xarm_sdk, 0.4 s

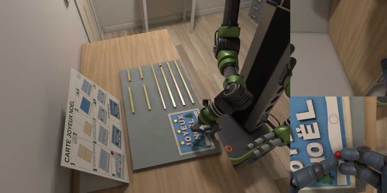R 509 180 24, 6 -2 -100, -93 36 -6, 0, tips 0 -9 129, 12 11 132, -12 6 129. L 492 371 144, 94 -5 -34, -34 2 -94, 126, tips 0 75 145, 12 -74 147, -12 -74 147. Base. Camera 869 469 776, -25 -61 -76, -88 47 -9
right.set_servo_cartesian([508.8, 180.2, 24.4, -176.5, -0.1, -111.0])
right.set_gripper_position(1)
right.move_thumb(0.0, -8.6, 129.1)
right.move_index(11.5, 10.9, 131.7)
right.move_middle(-11.5, 6.4, 129.5)
left.set_servo_cartesian([492.1, 370.8, 143.5, -110.1, -0.1, -92.9])
left.set_gripper_position(850)
left.move_thumb(0.0, 75.1, 145.4)
left.move_index(11.5, -74.1, 146.5)
left.move_middle(-11.5, -74.1, 146.5)
base.move(0.0, 0.0, 0.0)

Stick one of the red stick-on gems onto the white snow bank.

right.set_servo_cartesian([508.7, 180.2, 21.2, -176.4, 0.0, -111.0])
right.set_gripper_position(4)
right.move_thumb(0.0, -7.7, 129.1)
right.move_index(11.5, 7.8, 130.6)
right.move_middle(-11.5, 6.2, 129.6)
left.set_servo_cartesian([492.1, 370.6, 143.6, -110.1, -0.1, -92.9])
left.move_thumb(0.0, 75.0, 145.5)
base.move(0.1, 0.1, 0.0)
